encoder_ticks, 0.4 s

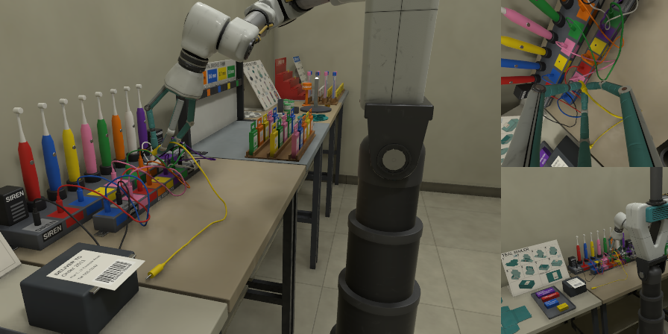R joints 85 49 -111 139 42 -80 -82, 498 -129 156, 44 -1 -90, -90 0 -44, 10, tips 0 -13 198, 9 5 198, -9 5 198. Torso joints 433. Base. Camera 45 644 391, 28 -91 -31, -96 -29 -1
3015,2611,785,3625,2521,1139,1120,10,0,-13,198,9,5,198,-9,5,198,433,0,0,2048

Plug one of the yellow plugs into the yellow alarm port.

3084,2626,846,3407,2910,1197,815,0,0,-8,197,0,2,195,0,0,194,432,0,0,2048
